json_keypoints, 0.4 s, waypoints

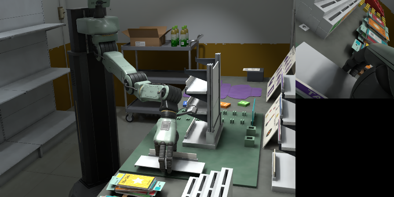R 895 -203 43, -1 1 -100, 60 -80 -1, 89, tips 20 3 149, 30 111 150, 8 111 150, -14 50 68. Base. Camera 1916 -996 705, -79 54 -30, 58 81 -5
{"arm": {"points": [896.1, -204.3, 162.9, 862.6, -159.5, 43.6, 928.2, -246.8, 42.3], "thumb": [19.6, 2.8, 148.8], "index": [30.2, 111.3, 150.2], "middle": [7.9, 111.0, 149.7], "ring": [-13.6, 50.2, 68.4]}, "base": [0.0, 0.0, 0.000]}

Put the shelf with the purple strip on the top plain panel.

{"arm": {"points": [895.8, -204.5, 209.7, 866.7, -165.4, 90.2, 923.5, -241.1, 89.1], "thumb": [20.4, 19.6, 149.4], "index": [29.8, 103.2, 150.9], "middle": [7.7, 101.6, 149.3], "ring": [-13.6, 52.2, 67.6]}, "base": [0.1, 0.0, 0.001]}
